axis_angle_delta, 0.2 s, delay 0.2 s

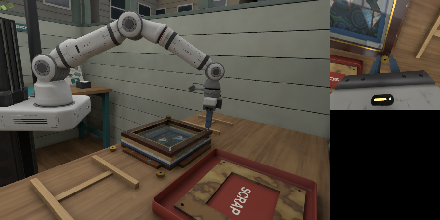R 745 -140 93, 1 0 -100, 43 90 1, 25. Base. Camera 466 -892 351, 11 96 -26, 99 -10 5

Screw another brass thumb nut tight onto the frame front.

position: 0.1 -0.1 -0.9; gripper: 0.0
base: 0.0 0.0 0.0
